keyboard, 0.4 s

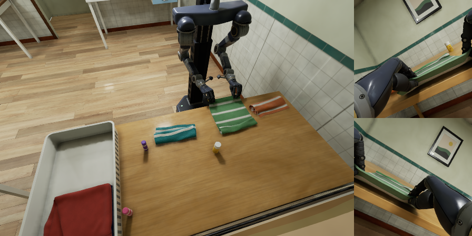R 265 890 817, 36 65 -67, 17 -75 -64, 0, tips 14 39 125, 23 50 126, 6 54 127, -12 47 122, -28 49 109. L 435 890 862, 3 65 -76, -17 75 64, 0, tips 15 -38 125, 21 -52 126, 2 -52 126, -13 -47 122, -28 -49 110. Base. Camera 1733, -1 80 59, 100 1 0

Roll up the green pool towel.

R> d3 r29 s16 i3 j1 L> d4 r29 s16 i3 j1
